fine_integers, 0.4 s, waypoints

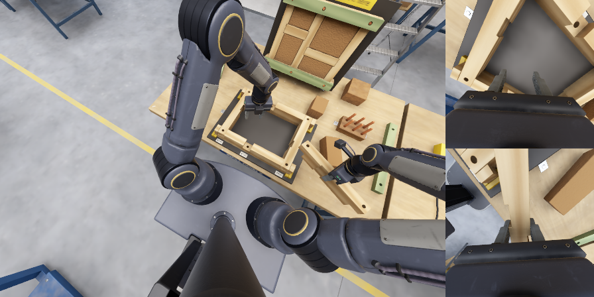R 330 -302 141, 0 -1 -100, 87 -50 0, 38. L 458 84 122, 0 0 -100, 48 -87 0, 57. Base. Head 28 69. Camera 22 24 754, 32 17 -93, 46 -89 0
32999,-30230,14093,27132,15712,-54,3785,45772,8399,12219,30407,7860,0,5681,0,0,0,4805,12002

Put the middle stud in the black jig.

39118,-15861,15614,30097,8976,27,2583,45504,24113,12536,28526,13132,-25,5681,-13,6,0,4802,12000
